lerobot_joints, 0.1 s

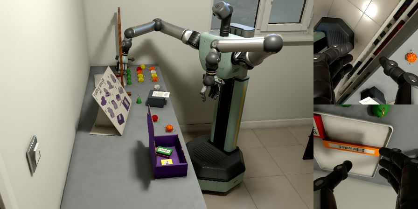R joints 129 72 -133 89 -74 -2 26, 538 -585 107, 23 -18 -96, 22 97 -13, 50, tips 0 -35 145, 23 32 147, 0 33 147, -23 33 147. L joints 141 47 -123 129 -75 29 -14, 412 238 197, 0 1 -100, 100 0 0, 49, tips 0 34 145, 23 -33 146, 0 -32 146, -23 -32 146. Torso joints 647. Base. Camera 1562 1238 981, -53 -69 -49, -80 60 1
{"right_j1.pos": 128.9, "right_j2.pos": 71.8, "right_j3.pos": -133.1, "right_j4.pos": 88.7, "right_j5.pos": -74.1, "right_j6.pos": -1.9, "right_j7.pos": 25.5, "right_grip.pos": 40, "right_thumb_x.pos": 0.0, "right_thumb_y.pos": -35.1, "right_thumb_z.pos": 145.1, "right_index_x.pos": 23.0, "right_index_y.pos": 32.5, "right_index_z.pos": 146.9, "right_middle_x.pos": 0.0, "right_middle_y.pos": 32.8, "right_middle_z.pos": 146.8, "right_ring_x.pos": -23.0, "right_ring_y.pos": 32.8, "right_ring_z.pos": 146.7, "left_j1.pos": 140.9, "left_j2.pos": 47.3, "left_j3.pos": -123.5, "left_j4.pos": 129.0, "left_j5.pos": -75.2, "left_j6.pos": 29.2, "left_j7.pos": -14.3, "left_grip.pos": 39, "left_thumb_x.pos": 0.0, "left_thumb_y.pos": 34.4, "left_thumb_z.pos": 144.6, "left_index_x.pos": 23.0, "left_index_y.pos": -32.5, "left_index_z.pos": 146.3, "left_middle_x.pos": 0.0, "left_middle_y.pos": -32.0, "left_middle_z.pos": 146.5, "left_ring_x.pos": -23.0, "left_ring_y.pos": -32.4, "left_ring_z.pos": 146.5, "t1.pos": 646.8, "forward.pos": 0.0, "left.pos": 0.0, "turn_left.pos": 0.0}

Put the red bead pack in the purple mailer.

{"right_j1.pos": 122.7, "right_j2.pos": 73.7, "right_j3.pos": -127.9, "right_j4.pos": 83.4, "right_j5.pos": -72.8, "right_j6.pos": -3.3, "right_j7.pos": 22.0, "right_grip.pos": 39, "right_thumb_x.pos": 0.0, "right_thumb_y.pos": -35.1, "right_thumb_z.pos": 145.1, "right_index_x.pos": 23.0, "right_index_y.pos": 32.6, "right_index_z.pos": 146.8, "right_middle_x.pos": 0.0, "right_middle_y.pos": 32.9, "right_middle_z.pos": 146.7, "right_ring_x.pos": -23.0, "right_ring_y.pos": 32.8, "right_ring_z.pos": 146.7, "left_j1.pos": 140.8, "left_j2.pos": 47.3, "left_j3.pos": -123.5, "left_j4.pos": 129.1, "left_j5.pos": -75.1, "left_j6.pos": 29.1, "left_j7.pos": -14.3, "left_grip.pos": 39, "left_thumb_x.pos": 0.0, "left_thumb_y.pos": 34.8, "left_thumb_z.pos": 144.9, "left_index_x.pos": 23.0, "left_index_y.pos": -32.8, "left_index_z.pos": 146.3, "left_middle_x.pos": 0.0, "left_middle_y.pos": -31.4, "left_middle_z.pos": 146.8, "left_ring_x.pos": -23.0, "left_ring_y.pos": -32.2, "left_ring_z.pos": 146.3, "t1.pos": 647.5, "forward.pos": 0.0, "left.pos": -0.1, "turn_left.pos": 0.0}
